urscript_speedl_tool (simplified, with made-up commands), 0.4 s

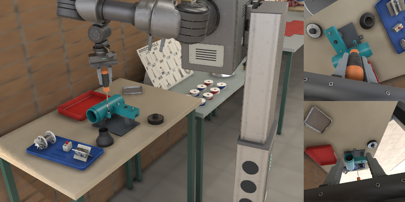R -6 532 1688, -23 85 -47, 90 0 -44, 54. L -220 553 1338, 1 100 -1, -96 1 -26, 29. Base. Camera 791, -2 44 90, 100 4 0

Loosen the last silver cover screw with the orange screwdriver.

right: speedl(in_tool([0.000, 0.000, 0.000, 0.00, 0.00, 0.00]), a=5)
right: rq_move(130)
left: speedl(in_tool([-0.001, -0.004, 0.000, 0.01, 0.00, -1.43]), a=5)
left: rq_move(255)
set_base([0.000, 0.000, 0.000])
